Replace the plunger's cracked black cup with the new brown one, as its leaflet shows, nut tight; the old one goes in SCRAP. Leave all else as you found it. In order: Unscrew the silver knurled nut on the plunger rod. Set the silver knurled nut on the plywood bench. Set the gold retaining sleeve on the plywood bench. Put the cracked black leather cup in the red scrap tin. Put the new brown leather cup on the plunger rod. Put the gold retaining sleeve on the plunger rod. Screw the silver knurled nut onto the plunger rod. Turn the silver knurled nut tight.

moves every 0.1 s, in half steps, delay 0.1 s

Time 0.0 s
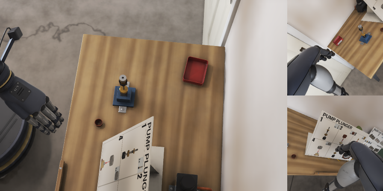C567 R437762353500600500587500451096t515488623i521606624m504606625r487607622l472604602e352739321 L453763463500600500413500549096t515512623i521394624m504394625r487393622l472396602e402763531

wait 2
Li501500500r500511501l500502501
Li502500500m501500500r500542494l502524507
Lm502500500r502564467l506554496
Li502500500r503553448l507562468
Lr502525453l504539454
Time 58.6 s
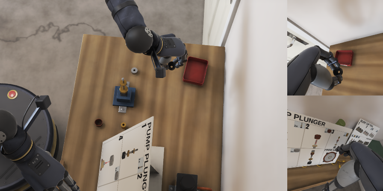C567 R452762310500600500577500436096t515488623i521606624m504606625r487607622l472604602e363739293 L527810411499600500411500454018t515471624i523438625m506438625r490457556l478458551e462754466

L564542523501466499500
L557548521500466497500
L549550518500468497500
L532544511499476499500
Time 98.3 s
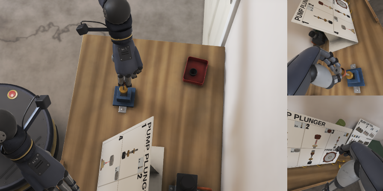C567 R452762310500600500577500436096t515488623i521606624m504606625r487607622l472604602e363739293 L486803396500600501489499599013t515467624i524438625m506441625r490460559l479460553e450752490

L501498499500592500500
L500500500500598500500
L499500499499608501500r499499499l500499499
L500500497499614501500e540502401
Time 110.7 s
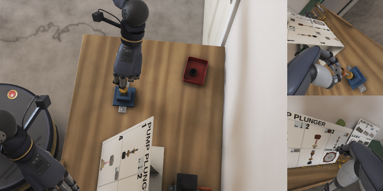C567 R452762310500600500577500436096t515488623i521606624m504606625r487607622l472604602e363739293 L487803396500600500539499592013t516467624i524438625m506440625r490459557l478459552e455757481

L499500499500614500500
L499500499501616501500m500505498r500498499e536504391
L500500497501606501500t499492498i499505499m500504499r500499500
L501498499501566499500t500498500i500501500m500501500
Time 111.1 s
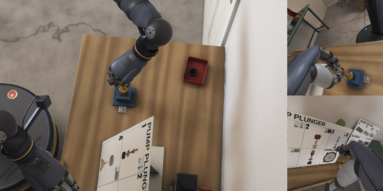C567 R452762310500600500577500436096t515488623i521606624m504606625r487607622l472604602e363739293 L487803395499600499595501532013t516467624i524438625m506439625r490457556l478458551e463759460

L499500501501514499500t500501500i500499500m500499500r500501500
L498500504501452499500t500502500i500498500m500498500r500501500
L500500506501406499500t500503500i500496500m500496500e479496587
L500500506501386499500t500503500
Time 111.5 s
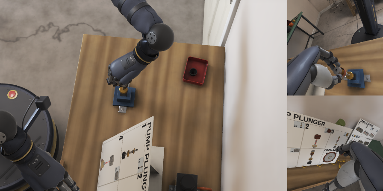C567 R452762310500600500577500436096t515488623i521606624m504606625r487607622l472604602e363739293 L487803396500600501576499565019t516470624i524435625m506436625r490458556l478458551e461758467

L499500501500382500500m500496500r500500501l500500501
L499498499500388500500t500502500r500502503l500501503
L499498499499394499500r500501506l501503504
L497500500499404499500t499502500m500499500r500501504l500501504
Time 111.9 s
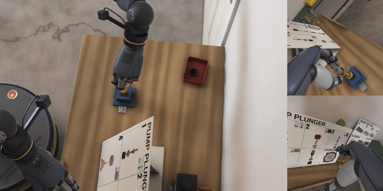C567 R452762310500600500577500436096t515488623i521606624m504606625r487607622l472604602e363739293 L487803396500600502514499599024t516472624i524433626m506433625r491460559l478460553e453756486

L497498500499412499500r500500503l500501502
L499498499499418499500r500500502l500500502
L499498499499420499500e491488517
L499498499499420499500r500500502l501500502
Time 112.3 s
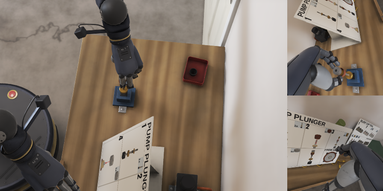C567 R452762310500600500577500436096t515488623i521606624m504606625r487607622l472604602e363739293 L486803396500600501452499588025t515474624i524433626m506433625r491460563l478461556e449754492

L499498499499418499500i500501500r500500503l501500504
L499500499500410500500t500495499i499503499m500502499l501500503
L500500497500400500500t500497500i500504500m500503500
L500500497501392499500t500496500i500505500m500505500
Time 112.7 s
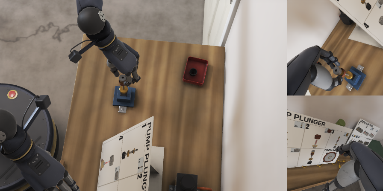C567 R452762310500600500577500436096t515488623i521606624m504606625r487607622l472604602e363739293 L486803395499600500408500538021t515471624i523436625m506434625r491460566l479461559e453755486

L500502497501388499500t500497500
L499500499501418499500t500497500i500503500m500504500
Lm500501499
L499500501503528503500t501493498i499504499m500503498r500500498l500500498
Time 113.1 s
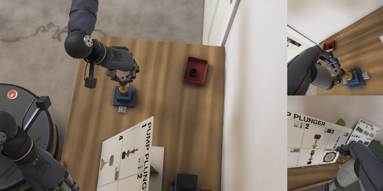C567 R452763310500600500577500436096t515488623i521606624m504606625r487607622l472604602e363739293 L486803395500600500401500486016t515469624i524439626m506438625r491460566l479461559e459759472

L500502503503582503500t502488496i499506498m500505497r500500497
L498502504501604501500t502488496l500500497
L497500503500606500500t501488496i499507497m500506498r500500497
L499500501499600501500t500488497r499500497l501499498
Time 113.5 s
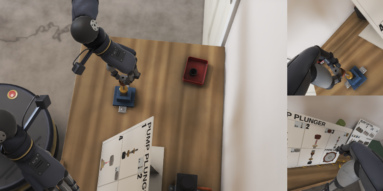C567 R452762310500600500577500436096t515488623i521606624m504606625r487607622l472604602e363739293 L486803395500600501413499548013t516467623i524439625m506439624r491460562l479461557e452756487

L501500501497592500500t499489497i498508498l501499498
L501500501497584500500r500500497l500499498
L501500501499582501500
L503500500499582501500t500488496r500499497l500500498
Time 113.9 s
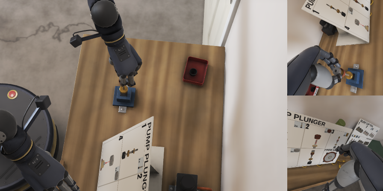C567 R452762310500600500577500436096t515488623i521606624m504606625r487607622l472604602e363739293 L486803396500600501460499592013t516467624i524440626m506439624r490460559l479460554e449755492

L501500499499582501500
L501500499499586501500l500499498
L501500499499594501500e532510446
L501500499499602501500r500499499l500499498
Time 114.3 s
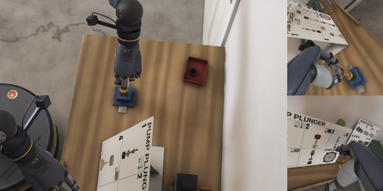C567 R452762310500600500577500436096t515488623i521606624m504606625r487607622l472604602e363739293 L486803396500600500524500597013t516468624i523440626m506439624r490459557l478459552e454757484

L501500499500610500500
L501500499500616500500
L500500497501616501500t499488496r499499499e535500390
L500500497501598501500
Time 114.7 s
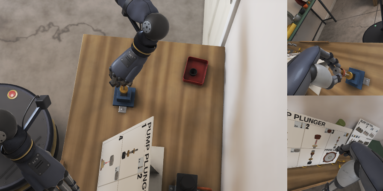C567 R452762310500600500577500436096t515488623i521606624m504606625r487607622l472604602e363739293 L487803395500600499589500546013t516468624i523440626m506439624r490458556l478458551e462760464

L499498499503554500500
hold
L500500503501502499500
hold
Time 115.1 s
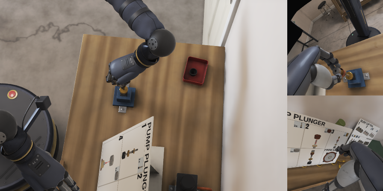C567 R452762310500600500577500436096t515488623i521606624m504606625r487607622l472604602e363739293 L487803395500600500597500523013t515468624i523440626m506439625r489458556l478458551e463759457

hold
hold
L499498499500502500500t500494499i500503499m500503500
L500500500500496500500t499500500i500501500m500501500
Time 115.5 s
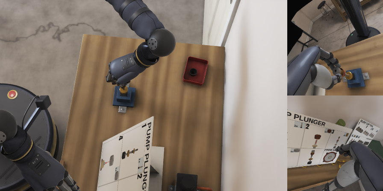C567 R452762310500600500577500436096t515488623i521606624m504606625r487607622l472604602e363739293 L487803395500600500597500523013t515468624i524440626m506439625r489458556l478458551e463759457

L501500501500454500500t500501500i500498500m500499500
L500500503500408500500t500502500i499497500m500497500
L498500504500386500500t501503500i500496500m500496500
L498500504499382499500t501503500i500496500m500496500e461484609
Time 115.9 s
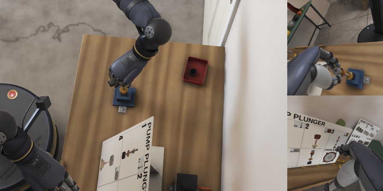C567 R452762310500600500577500436096t515488623i521606624m504606625r487607622l472604602e363739293 L487803395500600501570499571019t514471624i523437626m506436625r489458556l478458551e459760472

L499498501499388499500m500498500
L497498500499394499500t500500499i500499500
L497498497499404499500i500498500r500501501l500501501
L499500499499412499500t500501500m500499500r501503503
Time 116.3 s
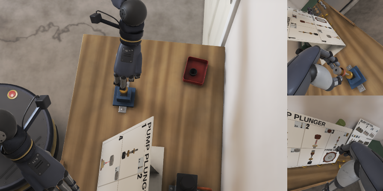C567 R452762310500600500577500436096t515488623i521606624m504606625r487607622l472604602e363739293 L486803395500600501498499600023t515472623i524434626m506434625r490458556l478459551e451756488

L499500501499418499500r500502506l501502505
L497498500499420499500r500501505l501501504
L499498499499418499500
L499500499500418500500t500498501i500502500m500502500r500500505l500501505
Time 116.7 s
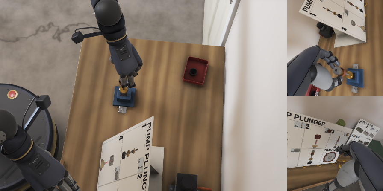C567 R452762310500600500577500436096t515488623i521606624m504606625r487607622l472604602e363739293 L486803396500600501434500575025t514473624i524433626m506433625r490460562l478460555e449755492

L499500499500412500500t501497500i500503500
L500500497500402500500t501499500
L500500497500394500500t500495500i500505500m500505500
L500500497501386499500
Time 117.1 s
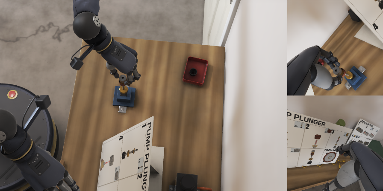C567 R452762310500600500577500436096t515488623i521606624m504606625r487607622l472604602e363739293 L486803395499600500402500521020t515471624i524436626m506436625r490460566l478461560e455758482

L500500497501414499500m500504500
L499500499503462500500t501498499i500503499m500501499
L500502503503520500500t502492497i499504498m500504498r500499498l501499498
L498502504501576501500t502487496i499506498m499506497r500500497
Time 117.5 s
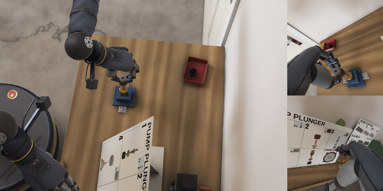C567 R452763310500600500577500436096t515488623i521606624m504606625r487607622l472604602e363739293 L486803395500600500400500491015t515469624i524440625m506438625r490460566l478461559e458761474

L498500504501604501500l501499497
L500500503500608500500t500487496i499506498m500506498r500500497l501500497
L500500500499602501500i499507498m500506498r500500497
L500498500499592501500i499508498l500500498
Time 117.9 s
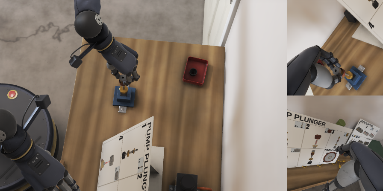C567 R452762310500600500577500436096t515488623i521606624m504606625r487607622l472604602e363739293 L486803395500600501422499563013t516467624i524439625m506439625r490460562l479461556e450757489

L501500501497586500500r500500497l500500498
L501500501497584500500
L501498501499584501500r500499497l500499498
L503500500499584501500e517500477
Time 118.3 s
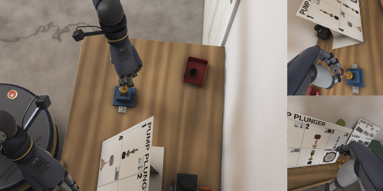C567 R452762310500600500577500436096t515488623i521606624m504606625r487607622l472604602e363739293 L486803396500600501475499597013t516467624i524440626m506439625r490460559l479460553e449757491

L501500499499590501500
L501500499499596501500t498488497r500499498l500499498
L501500499499604501500
L501500499500612500500
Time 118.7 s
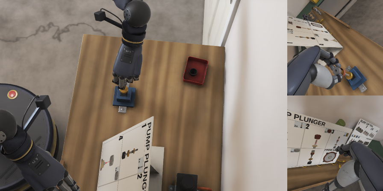C567 R452762310500600500577500436096t515488623i521606624m504606625r487607622l472604602e363739293 L487803396500600500545500589013t516467624i524440626m506439625r490458557l478459551e456759480

L500500497500616500500
L500500497501616501500t499489496i499506498r499498499
L500500497503594500500t499490496m500505498e523496409
L499498499503548500500t498491497i499505498m500504499
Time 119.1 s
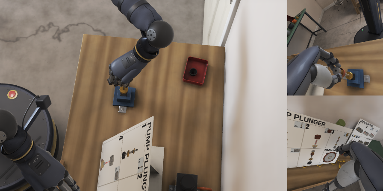C567 R452762310500600500577500436096t515488623i521606624m504606625r487607622l472604602e363739293 L487803395500600499596501529013t516467624i524440626m506439625r490457556l478459551e463761459

L499498501501514499500t498489497i498506498
Lt498488496i498507498m500505498
hold
hold
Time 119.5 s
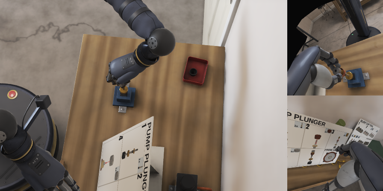C567 R452762310500600500577500436096t515488623i521606624m504606625r487607622l472604602e363739293 L487803395500600500597500523013t516467624i523440626m506439625r489457556l478459551e463761457

hold
L500500500500502500500t499494499i500503499m500502499
L500500500500496500500t500501500i500499500m500499500
L500500500501456499500t500502500i500498500m500498500
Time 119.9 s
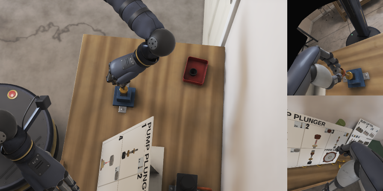C567 R452762310500600500577500436096t515488623i521606624m504606625r487607622l472604602e363739293 L487803395500600500597500524014t516468624i524439626m506439625r489457556l478459551e463761457

L500500500501412499500t500503500i500497500m500497500
L498500504500392500500t500503500i500496500m500496500e471494602
L498500504500388500500t500503500
L498500504499390499500t500502500i500496500m500497500r500501501l500500501
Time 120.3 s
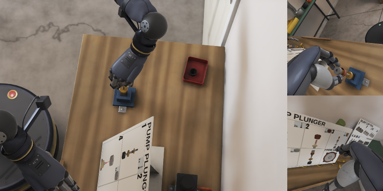C567 R452762310500600500577500436096t515488623i521606624m504606625r487607622l472604602e363739293 L487804395500600502556499583022t516472624i524435626m506435625r489457556l478459551e457760476

L499498501499392499500t499501500r500502503l501502503
L497498500497402500500t499501500r501503505l501502505
L497500500497412500500r500502506l500501503
L497500500499416499500l500500502
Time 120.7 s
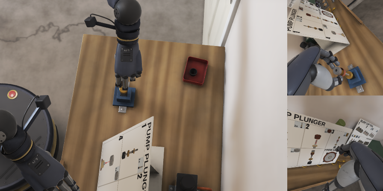C567 R452762310500600500577500436096t515488623i521606624m504606625r487607622l472604602e363739293 L486803396500600501485499599025t515473624i524433626m506433625r490460561l478461555e450757490

L499500499499416499500r500500502l500500502
L499500499499416499500r500500502
L499500499500414500500r500500502
L500500497500410500500r500500502l501500502
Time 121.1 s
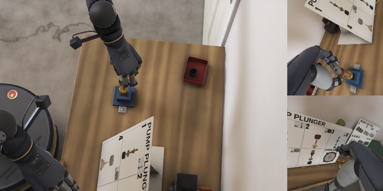C567 R452762310500600500577500436096t515488623i521606624m504606625r487607622l472604602e363739293 L486804396500600500429500570025t515473624i524433626m506433625r490460564l478461557e449756491

L500500497500406500500i500502499r500500502l501500503
L500500497501398499500t500494499i500505499m500503499r500500501l501500502
L501500499501390499500t500497500i500505500m501504500r500500501
L500500497503388500500t500496500
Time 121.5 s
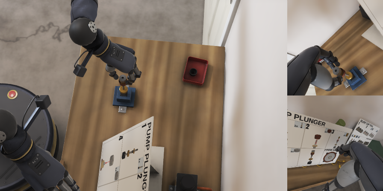C567 R452762310500600500577500436096t515488623i521606624m504606625r487607622l472604602e363739293 L486803395500600499400500491019t515470624i524437625m506436625r490460566l479461559e457762477

L499500499503398500500t500498501i500504501m500503501e533516403
L497500500503440500500t500497500m500504500
L499500501503488500500t500496500i500503500e505492485
L500500503501536501500t501494498i499504498m500503498
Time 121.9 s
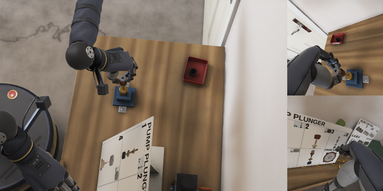C567 R452762310500600500577500436096t515488623i521606624m504606625r487607622l472604602e363739293 L486803395501600500409501458016t515469625i524440626m507438626r490460566l479461559e461763465

L498500504501572501500t502485495i499508497m499506497r500500497l500500498e481476566
L497500503501586501500t502477491i498511495m499510495
L499500501500588500500i498512496r500500497l501500497
L500500500499588501500t499479492i497513495m500510496r500500497
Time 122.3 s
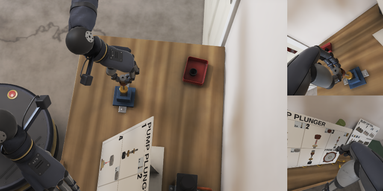C567 R452762310500600500577500436096t515488623i521606624m504606625r487607622l472604602e363739293 L486804395500600501401500515011t518466624i524440625m506440624r490460563l479461557e456759480

L500498503499588501500t498479492l501499498
L500498503499590501500t497479492r500500497l500500498
L501498501500580500500t496479492r500500497l500500498
L500498500499548499500
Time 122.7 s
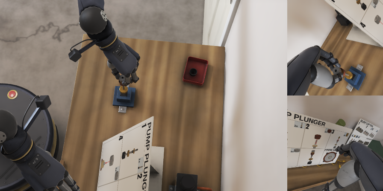C567 R452762310500600500577500436096t515488623i521606624m504606625r487607622l472604602e363739293 L486804395500600501429499571011t521466624i523440625m505441624r490460560l479460554e449756491

L500498500t493479492m500508497r500499497l500499498
hold
hold
Lt491480492i499512496r500499499l500499498
hold
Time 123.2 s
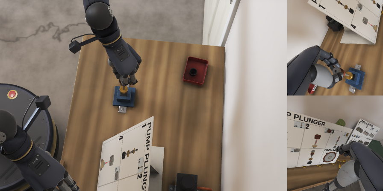C567 R452762310500600500577500436096t515488623i521606624m504606625r487607622l472604602e363739293 L486804395501600500434500576010t520466624i523440625m505440625r490459557l478459552e449756492

hold
L500500503t490480492m501509496r499499499
Lt491481492i498507497m501510495
Lt491483493i498506498m501509496r499498499
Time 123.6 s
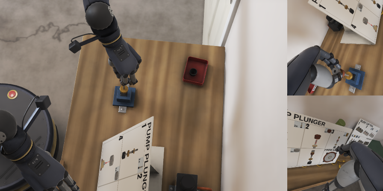C567 R452762310500600500577500436096t515488623i521606624m504606625r487607622l472604602e363739293 L486803396501600500434500575010t518465624i524443625m506438625r490458556l478458551e449756492

hold
Lt494485494i499506498
L500500500500502500500t496492498i500503499m500505498r500501500
L500500500500504500500t500501500i500501500m500501500
L500500500501482501500t500501500i500499500m500498500
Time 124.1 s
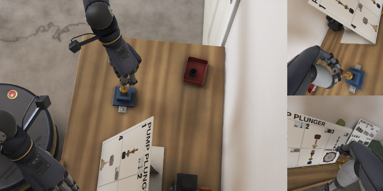C567 R452762310500600500577500436096t515488623i521606624m504606625r487607622l472604602e363739293 L486803396501600500435500576011t518467624i524442625m506438625r490458556l478458551e449756492

L499502501501444501500t499502500i500497500m500497500
L499502499500420500500t499503500i500496500m500496500
L500500497499412499500t499502500i500495500m500498500r500501502l500501501
L500498497499412499500
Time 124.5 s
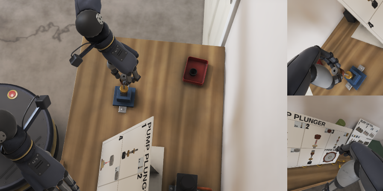C567 R452762310500600500577500436096t515488623i521606624m504606625r487607622l472604602e363739293 L486804396500600500406500533019t517470624i524438625m506434626r490458556l478459551e453759485

L499498499501412499500t498500500i499500500m500502499r500501504l500501503e536518424
L499498499503412500500t498496500i500504500m500506499r500501509l501502508
L499498496503412500500e531514412
L499500496501434499500t499501500i500501500
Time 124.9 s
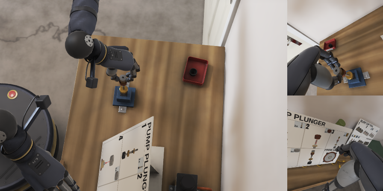C567 R452762310500600500577500436096t515488623i521606624m504606625r487607622l472604602e363739293 L486804396500600500405500467015t515469624i524438626m506438625r490460565l478461558e460762468

L499500499501470499500t501496499i499502499m500500499r500500501e509500471
L500500500501516501500t503487496i498506498m500504498r500500497l500499498e499478514
L500500503500558503500t503481494i498508497m500506497l501500497
L497498503499582501500r500500497l501499497
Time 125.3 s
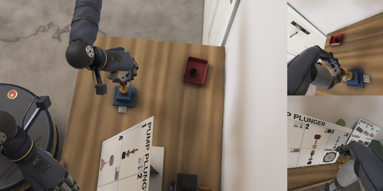C567 R452762310500600500577500436096t515488623i521606624m504606625r487607622l472604602e363739293 L486804395500600500403500474013t516467624i523439625m506438624r490460564l478461557e460760470

L499498501500588500500t502482494i499510497m499508497r500500497l501499498
L500500500500588500500t500481493i499512496l501499498
L500500500499590501500t498480492i498513495r500500497l500500498
L500498500499590501500t495480492r500500497l500500498
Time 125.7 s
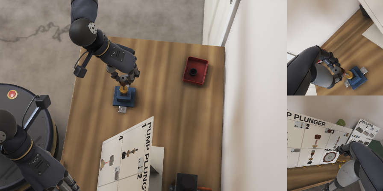C567 R452762310500600500577500436096t515488623i521606624m504606625r487607622l472604602e363739293 L486804396499600501408499539010t522465623i524438625m505442623r490460561l479460555e453757485

L500498500497590500500t493481493l500500498
L500498500497566500500t491482493i498514495r500499497l500499498
L501496499497530500500
L500498497t491484493m501501499l500499498
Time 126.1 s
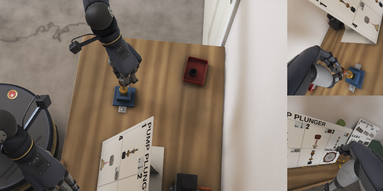C567 R452762310500600500577500436096t515488623i521606624m504606625r487607622l472604602e363739293 L486804396500600500435499576010t521465623i523436625m505443623r490459558l478459552e449755492

Lt491481492i499516494m501502499r500499499
Lt494482493i499515495
L499498499500502500500t496491497i499507498m500502499
L499498499500504500500t501500500i499499500m499501500r500501500l500500501
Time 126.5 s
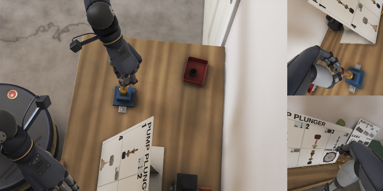C567 R452762310500600500577500436096t515488623i521606624m504606625r487607622l472604602e363739293 L486804396500600500435500576011t520466623i524437625m506442623r490458557l478459551e449755492

L499498499500480500500t501501500i499498500m499500500
L497500500500442500500t500502500i499497500m500498500
L497500500501420499500t499503500i499496500m500496500
L499500499501412499500t500500499i500499500m500500499
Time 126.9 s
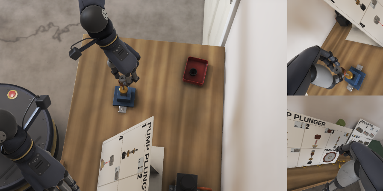C567 R452762310500600500577500436096t515488623i521606624m504606625r487607622l472604602e363739293 L486804396500600500413500549017t521469624i523434625m505440623r490459557l478459552e451757488

L500500497501410499500t500499500i500501500e537516434
L500500497501410499500t497500500i501501500m501499501r500500502l501501502
L501500499501412499500t494498501i501505500m502496502r500500509l501502508
L500500500503412500500t494503501e530512416
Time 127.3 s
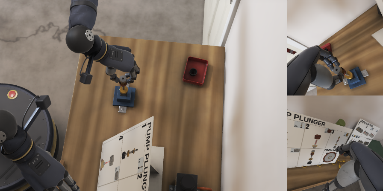C567 R452762310500600500577500436096t515488623i521606624m504606625r487607622l472604602e363739293 L486804395500600499403500476017t517469624i524436626m506437625r490460562l479461556e459761472

L499500499503434500500i500505500
L499498499501470499500t500496499i499502500m500501500l500500501
L500500503500516500500t501485496i499506498m499507498r500500498l500500498e498480513
L500500503501558501500t502476492i498509496m499511496r500500497
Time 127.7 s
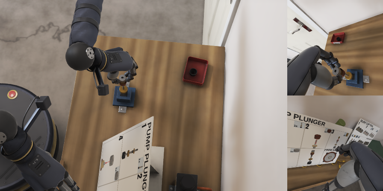C567 R452763310500600500577500436096t515488623i521606624m504606625r487607622l472604602e363739293 L486804395500600500408500462015t516468624i523439625m506437625r490460565l479461559e461760466

L498498504501580501500t502477492i499511496m499511496l501500497
L500500503500588500500m500512495r500500497
L500500503500588500500t498480492r500500497l501499497
L499498501499588501500t495481492i498511496
